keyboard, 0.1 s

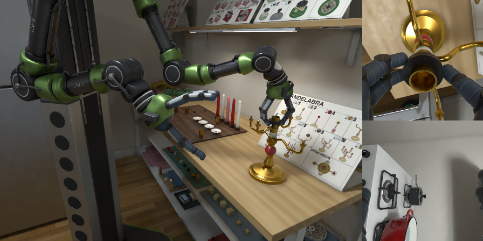R 53 193 470, 90 14 -42, 13 -99 -6, 126, tips 0 -75 146, 12 74 147, -12 74 147. L 348 303 793, -1 100 0, 100 1 4, 40, tips 0 31 145, 12 -26 146, -12 -27 146. Base. Camera 535, 0 36 93, 100 0 0

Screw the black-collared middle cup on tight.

L> d1 e1 x15
